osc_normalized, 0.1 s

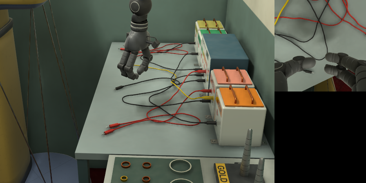R 538 -355 110, -6 4 -100, -58 -81 0, 19, tips 0 -22 158, 15 20 160, -15 20 159. Base. Camera 604 -1704 682, -4 90 -43, 100 5 0

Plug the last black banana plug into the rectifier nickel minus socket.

[-0.066, 0.041, -0.009, -0.001, -0.001, 0.269, 0.74, 0.000, 0.000, 0.000, 0.000, 0.000, 0.000, 0.000, 0.000, 0.000, 0.000, 0.000, 0.000]
